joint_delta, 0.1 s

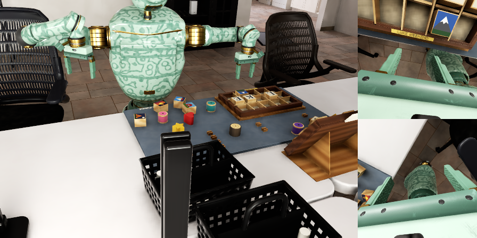R joints 123 74 -77 133 -119 135 -137, 397 -303 195, 1 -1 -100, -51 -86 0, 110. L joints 122 120 -88 136 142 -130 -105, 285 473 112, 0 0 -100, 20 -98 0, 66. Torso joints 144. Base. Camera 1687 -102 681, -86 15 -49, 16 99 3

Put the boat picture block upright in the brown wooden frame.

L480392501513487549555502
